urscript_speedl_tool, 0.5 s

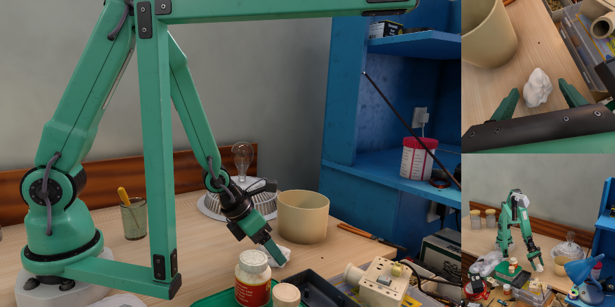R 93 363 587, 56 82 12, 32 -8 -94, 79. Camera 396, 0 23 97, 100 0 0

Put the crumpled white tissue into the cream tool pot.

speedl(in_tool([0.000, 0.000, 0.002, 0.00, 0.00, 0.00]), a=5)
rq_move(160)
